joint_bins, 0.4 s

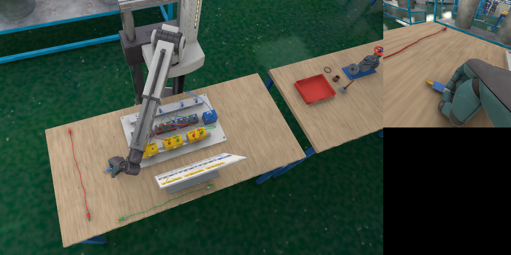R joints 35 71 253 -42 -86 154, 526 -514 795, 8 -44 -90, -99 -16 -1, 0, tips 18 37 103, 19 56 103, 6 35 83, -8 30 75, -17 31 67. Torso joints 708. Base. Camera 1042 -350 2276, -37 23 -90, 36 93 9

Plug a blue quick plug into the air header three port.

128 133 123 128 125 125 0 128 127 130 128 129 129 128 127 123 128 127 124 129 127 123 128 128 128 128
